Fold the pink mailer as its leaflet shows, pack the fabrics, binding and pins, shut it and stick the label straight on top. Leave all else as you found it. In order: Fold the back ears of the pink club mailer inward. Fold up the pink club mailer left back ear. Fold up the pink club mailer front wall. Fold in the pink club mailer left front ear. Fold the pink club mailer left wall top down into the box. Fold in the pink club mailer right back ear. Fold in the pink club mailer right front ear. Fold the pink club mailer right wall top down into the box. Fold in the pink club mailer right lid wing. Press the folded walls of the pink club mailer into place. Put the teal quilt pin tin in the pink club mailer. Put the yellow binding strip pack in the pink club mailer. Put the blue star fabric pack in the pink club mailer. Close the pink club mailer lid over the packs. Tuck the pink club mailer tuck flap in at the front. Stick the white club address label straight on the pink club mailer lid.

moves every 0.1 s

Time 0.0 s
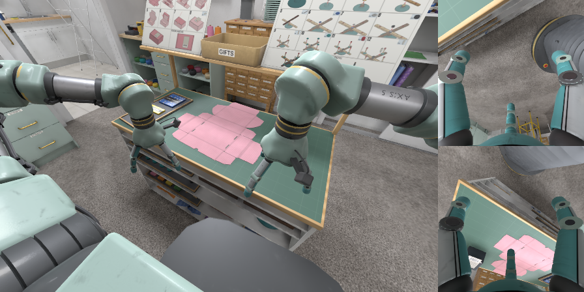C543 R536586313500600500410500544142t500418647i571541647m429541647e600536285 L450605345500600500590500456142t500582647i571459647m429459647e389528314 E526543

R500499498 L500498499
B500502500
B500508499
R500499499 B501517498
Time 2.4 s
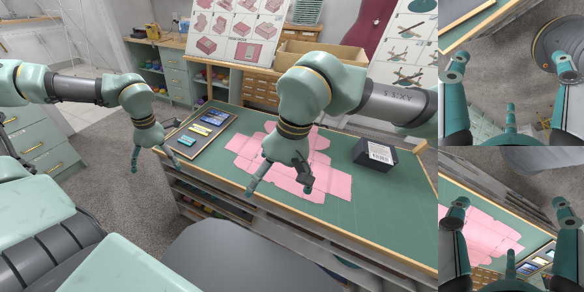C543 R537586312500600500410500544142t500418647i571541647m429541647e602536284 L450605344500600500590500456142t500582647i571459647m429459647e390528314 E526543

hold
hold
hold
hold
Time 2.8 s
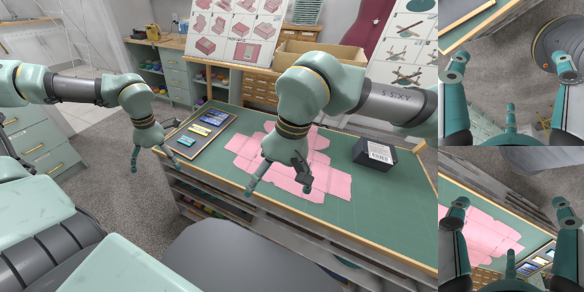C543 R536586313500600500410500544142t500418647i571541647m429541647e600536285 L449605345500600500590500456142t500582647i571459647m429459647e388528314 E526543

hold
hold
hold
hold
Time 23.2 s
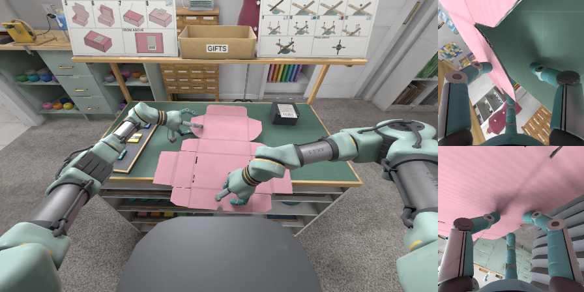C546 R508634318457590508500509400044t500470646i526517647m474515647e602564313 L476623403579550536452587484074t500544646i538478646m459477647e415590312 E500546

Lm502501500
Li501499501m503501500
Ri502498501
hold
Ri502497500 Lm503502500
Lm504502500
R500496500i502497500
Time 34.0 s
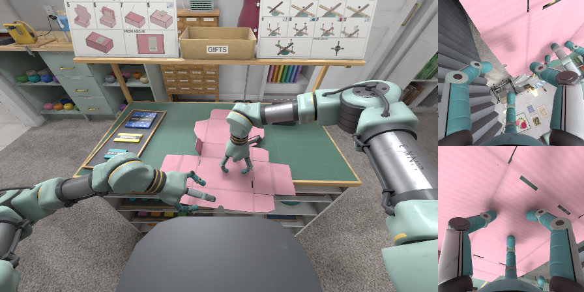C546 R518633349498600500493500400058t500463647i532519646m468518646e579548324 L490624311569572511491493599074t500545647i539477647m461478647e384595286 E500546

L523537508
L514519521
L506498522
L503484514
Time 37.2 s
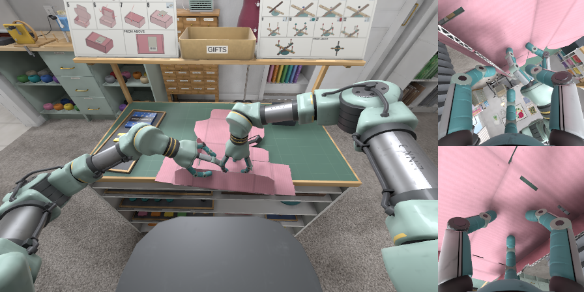C546 R518633349498600499493499400058t500463646i532519646m468518646e579548324 L497616340577563512492491599057t500537647i530478647m469482646e393594297 E500546

Ri508502505 L500505507
L500501502t500501500i505505500m498499500
L500495494500500502500
L500491486500500503500t500503500i507505500m497498500
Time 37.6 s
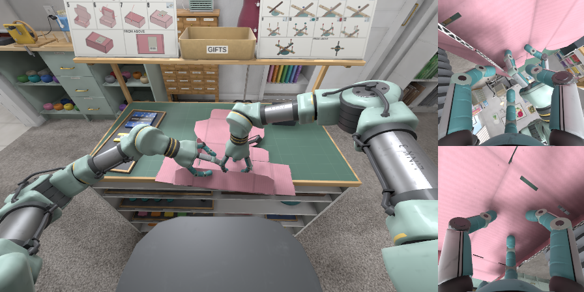C546 R518633350498600500493500400057t500464647i532519646m468518646e579548324 L497616341578562512492490599058t500537647i531479647m468481646e394594297 E500546

L499489479500500504500i507505500
L499491475500500504500t500504500i509503500m497498500
Ri508501505 L500495473500500504500
L501499473499500504500t500503500i508499500m497498500
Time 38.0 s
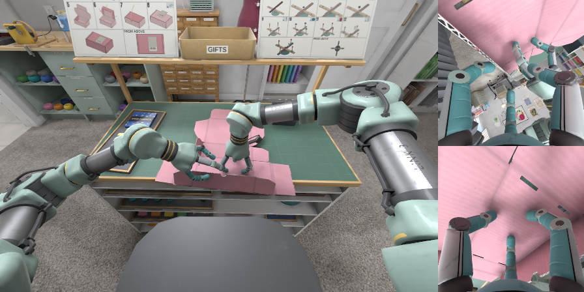C546 R518633349498600500493500400057t500464647i532519646m468518646e579548324 L497613333575565513492490599066t500541647i538482647m465480646e392592297 E500546

Rt500499500i508501506 L501503475499500504500
L500507476m498499500
L500512477
R502519499 L500513479i498498500
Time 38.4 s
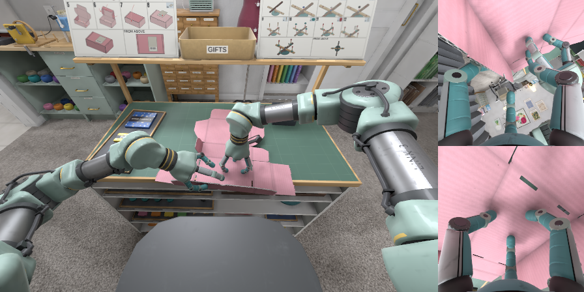C546 R518632349498600500493499400058t500463647i532518647m468518646e579548324 L496615325573568512492491599072t500542646i543481646m463478646e390592295 E500546

L500510486i495498500
Li495498500
Ri509501505 L501501499500500501500
hold
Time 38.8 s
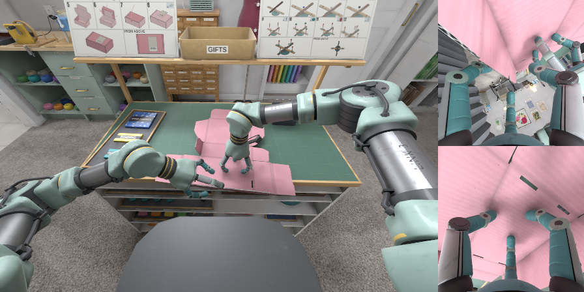C546 R518632349498600499493499400058t500463647i532518647m468518646e579548324 L496618321573568512492491599070t500543647i538479646m463478646e389594293 E500546

hold
R502518499 L485503502503508501500t500501500m499500500
R502517499 L468506503506515501500t500502500i501499500
L453508505508520502500
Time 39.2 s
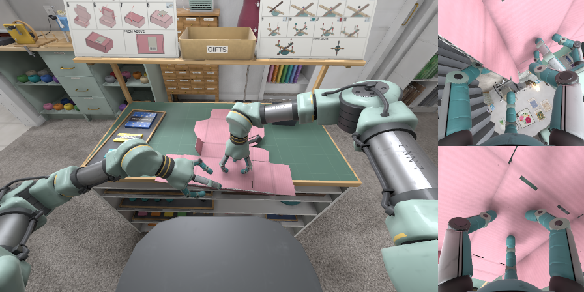C546 R518632349498600499493499400058t500463647i532518647m468518646e579548324 L492619322572568509499488599071t500543646i538478647m463478646e386592291 E500546

Ri509502504 L449507504509521501500t500502500m498499500
L449507504509522501500
L452506505509521501500
L464500514507516501500
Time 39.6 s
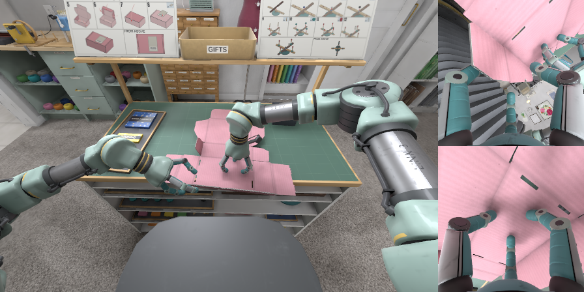C546 R518632349498600499493499400058t500463647i533519647m468518646e579548324 L475621323572569499523478595074t500545646i538478646m461478646e377585283 E500546

L479493524
L494489533
L504489536
L512491535
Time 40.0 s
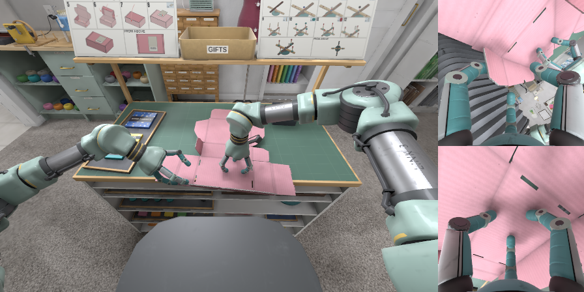C546 R518632349498600499493499400058t500463647i533519646m468518646e579548324 L470619331572569495530475592074t500545646i538476647m461477646e378582286 E500546

Ri507501504 L517492530
L522492523i501502500
L526490515
L529488504
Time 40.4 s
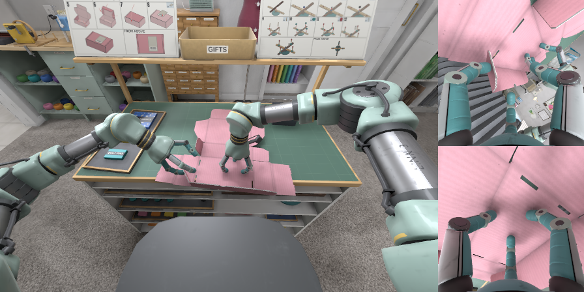C546 R518632349498600499493499400058t500463647i533519646m468518646e579548324 L475617339572569495530475592075t500545646i539476647m461477646e384583294 E500546

L530487494i500503500
L528487484
L525490477i498502500
L522494475
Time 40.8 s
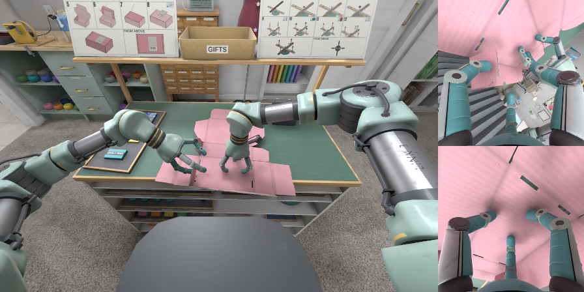C546 R518632349498600500493499400058t500463647i533519646m468518646e579548324 L485613336572570496530475592075t500545646i541479647m461477646e388582298 E500546

Rt500501500 L519500476
L516504479i497500500
L513506481i497499500
L509506484i497499500
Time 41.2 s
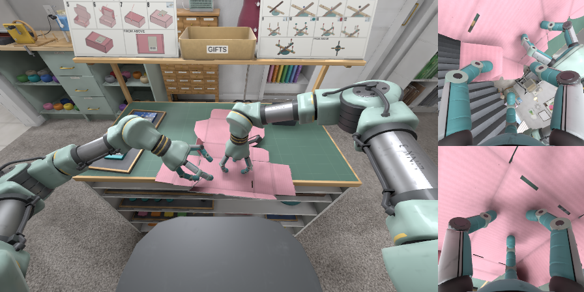C546 R518632349498600500493499400058t500463647i533519646m468518646e579548324 L490613329572570496530475592074t500545646i540480647m461477646e389584298 E500546

Ri507500504 L507506487i497498500
L504504492
L502502498i499498500
Ri507500505 L495496510
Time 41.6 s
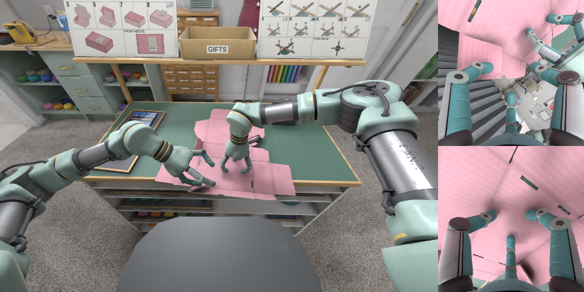C546 R518632349498600500493499400058t500464647i533519646m468518646e579548324 L492615326572569496530475592073t500545646i537479647m461477646e389586297 E500546

Rt500500499 L486491520i500498500
L474491525i501498500
Rt500499500i507500505 L466495521
L464500510i502499500
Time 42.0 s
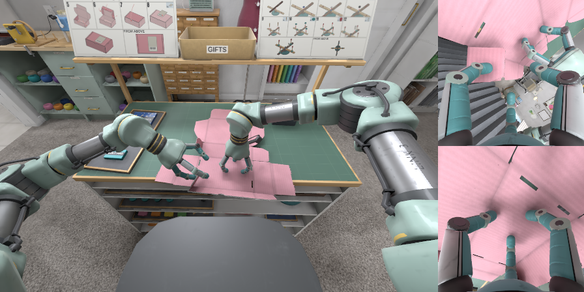C546 R518632349498600499493499400057t500463646i532519646m468518646e579548324 L485613332572569495530475592074t500545646i537477647m461477646e386583296 E500546

L467503500i501500500
L478503495i501501500
hold
hold
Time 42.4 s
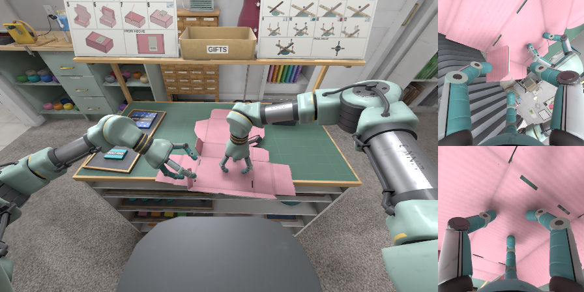C546 R518632349498600499493499400058t500463646i532518647m468518646e579548324 L476613332572569496530475592074t500545646i539477647m461477646e381581290 E500546

hold
hold
hold
L487502499502490499500
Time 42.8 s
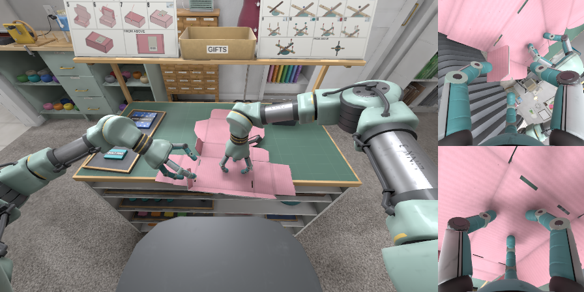C546 R518632349498600499493499400058t500463646i532518646m468518646e579548324 L476613332572569496530475592074t500545646i539478647m461477646e380581290 E500546

Ri507501504 L473504498505480498500
L463509496507472498500
L462513495508470497500
L470521495508470497500
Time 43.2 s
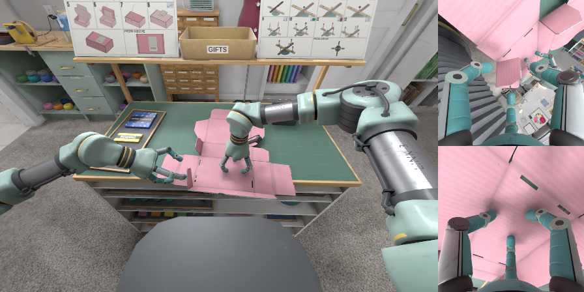C546 R518632349498600499493499400058t500463646i533519646m468518646e579548324 L466616332571567519505468595074t500545646i539478647m461477646e371581276 E500546

L479529496507470497500
L489538496506474497500
L496540498505478497500e500525475
L502530504504486498500e505523489
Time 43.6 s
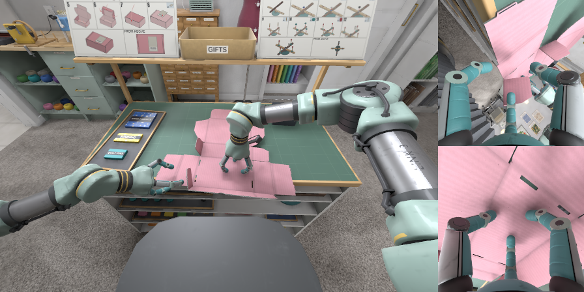C546 R518632349498600499493499400058t500463646i532519646m468518646e579548324 L460627331564563545475462589074t500545646i539478647m461477646e367586263 E500546

L506516511
L508505517
L508500518
L506493513
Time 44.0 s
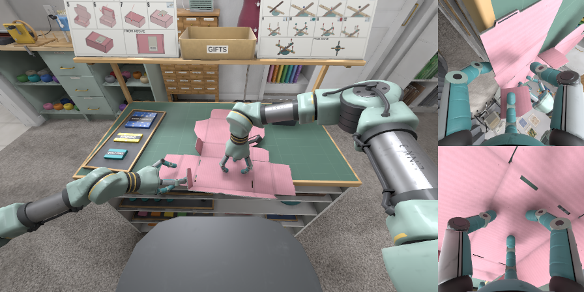C546 R518632349498600499493499400058t500463646i532519646m468518646e579548324 L462631335561561550469460586074t500545646i539478647m461477646e370590265 E500546

L503486507
L500480504
L498478504
L496475507499505502500
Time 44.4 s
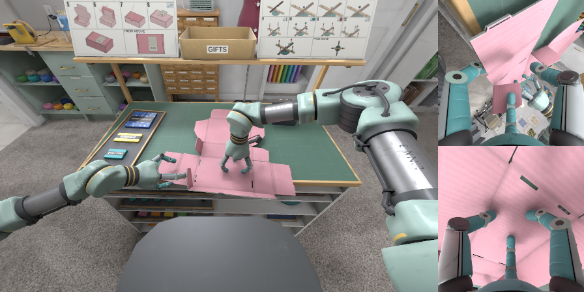C546 R518632349498600499493499400058t500463646i532519646m468518646e579548324 L462626337561561550469460586075t500545646i539477647m461477646e370589267 E500546

L494471509498511503500
L494465510496518506500
L498461509495523507500
Ri506500505 L508459505495528508500
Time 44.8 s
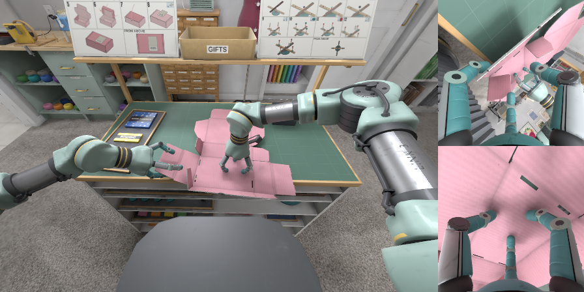C546 R518632349498600499493499400058t500463646i532519646m468518646e579548324 L460615340565567535489463592076t500545646i541476647m461477646e369580273 E500546

L518459500494531508500i497502499
L528463495494530508500
L535468494495526508500i496502499
L540476493496520506500i496502500
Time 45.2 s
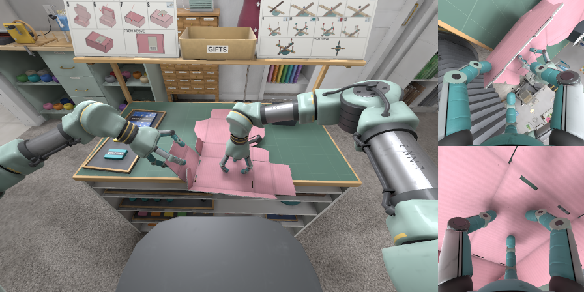C546 R518632349498600499493499400058t500463646i532519646m468518646e579548324 L469603338566574509523469592075t500545646i540477646m461477646e376574288 E500546

L541481494497515505500
L535487495498509503500
L525492497
L503500500
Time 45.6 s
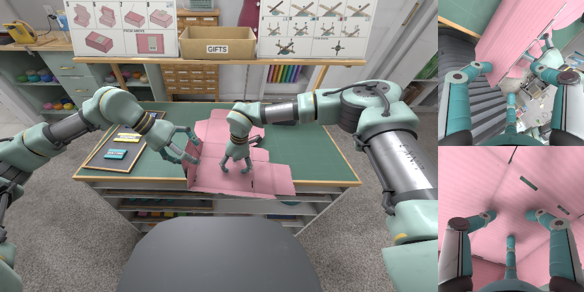C546 R518632349498600499493499400058t500463646i532519646m468518646e579548324 L479599336564577500534472590074t500545646i539478646m461477646e384571299 E500546

L482506502
L466513504
L459520505
Ri507501504 L456532505i499500500
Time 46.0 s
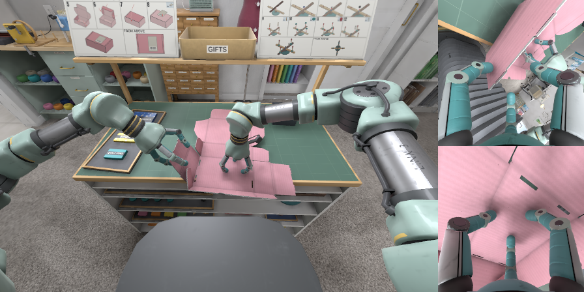C546 R518632349498600499493499400058t500463646i532518646m468518646e579548324 L469604338564576500533471590073t500545646i537479646m461477646e380572294 E500546

L457540505i500499500
L469534503
Li502499500
hold
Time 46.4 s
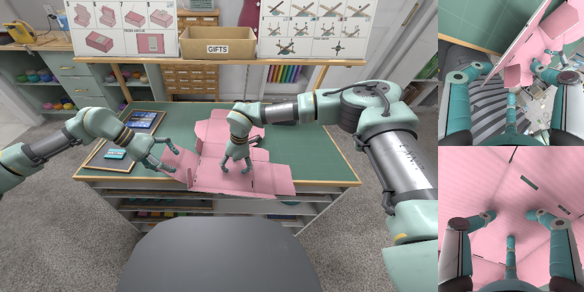C546 R518632349498600499493499400058t500463646i533519646m468518646e580548324 L459614339565576500533471590073t500545646i538478646m461477646e375575286 E500546

hold
hold
L500492481
L499484464t500497500i498501500m502501500
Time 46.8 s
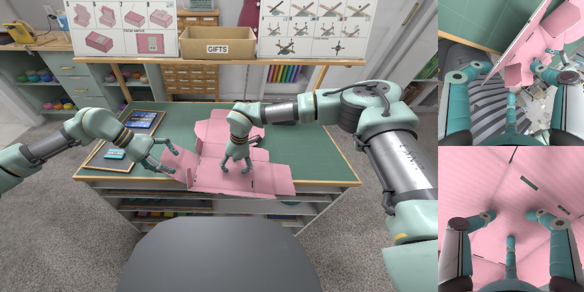C546 R518632349498600499493499400058t500463646i532519646m468518646e579548324 L459614338564577500533471590074t500545646i539478646m461477646e374574285 E500546

L500472463501501502500t500495499i494504499m506504499
Ri506500505 L504464476501501504500t500488498i485509497m515509497
L512462495501501505500t500479494i474515491m526515491
L519466507501501506500t500499501i500500501m500500501
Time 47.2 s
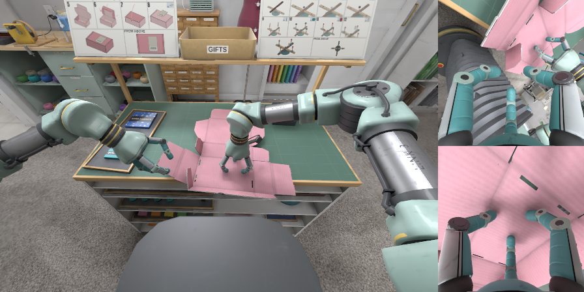C546 R518632349498600500493499400058t500463646i532518646m468518646e579548324 L460602329561579501535471589035t500529643i521488642m479488642e371569283 E500546

L528478515501502506500t500504502i507496503m493496503e521487535
L534490520501502506500t500506504i510494505m491494505
L538499523501502506500t500500501
L539502524501501506500t500497500i497501500m503501500
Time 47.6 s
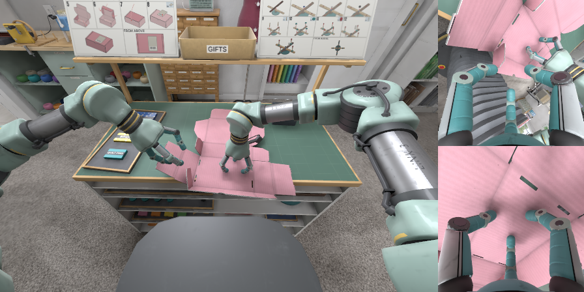C546 R518632349498600499493499400058t500463646i532519646m468518646e579548324 L470599335556583501539473588054t500535647i530483647m470482646e380566295 E500546

L539503524502501506500t500497499i495503499m504502499
Ri507501505 L539504523502501506500t500490497i487508496m512507496
L539505523502501506500t500498500i499501500m501501500
L539507523502501506500t500491498i490506497m510506497
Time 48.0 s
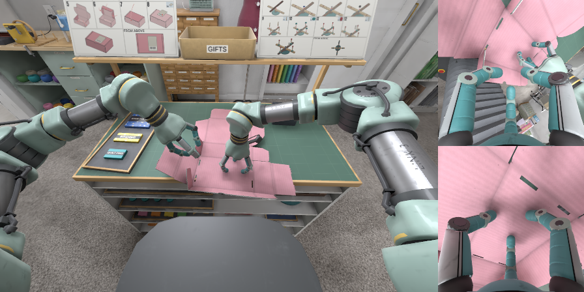C546 R518632349498600499493499400058t500463646i532519646m468518646e579548324 L482600342550587502542474587039t500529645i523487645m477486645e392565307 E500546

L535514521502501506500t500501502i501499502m498500502
L529525516502501506500t500498502i499501502m501501502
L519535510502501506500t500499501i501499502m500500502
L511544504502501506500t500496500i498501501m502501501
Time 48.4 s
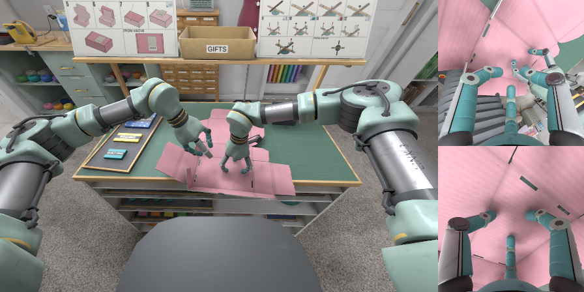C546 R518632349498600499493499400058t500463646i532519646m468518646e579548324 L491609347544590503545476586034t500526647i521488647m478488646e403565314 E500546

L506552501t500494498i492504497m507504497
L505556500501501503500t500498500i499501500m501501500
Ri508501505 L504550500t500495498i493504497m507504497
L503539500t500502501i502499501m498499501
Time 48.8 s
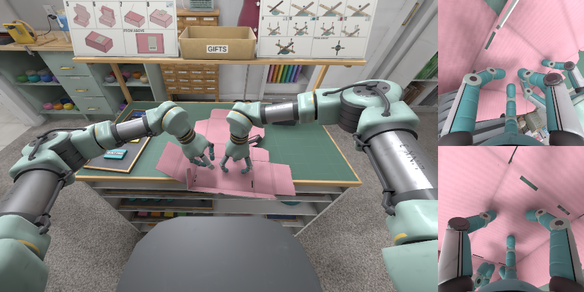C546 R518632349498600499493499400058t500463646i532519646m468518646e579548324 L492626347541591503547476585023t500521645i516491645m483491645e406574314 E500546

L501529500t500501501i502498501m498499501
L501524500
L500517500
Li504498502
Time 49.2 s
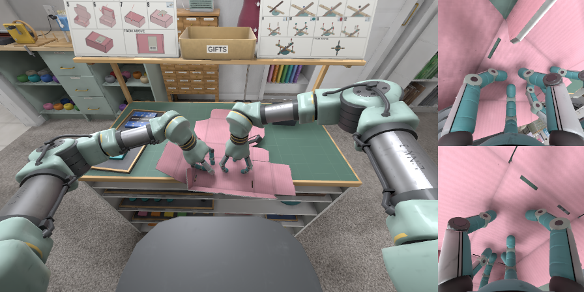C546 R518632349498600500493499400058t500463646i532518647m468518646e579548324 L492632348541591504547476585025t500523647i513492643m481489646e407578313 E500546

Li508496504
Li511495506
Li513493507
Li515492507
L502508499i517491508
Ri508501504 L502513499i518491508
R502508499 L502515499i520490509
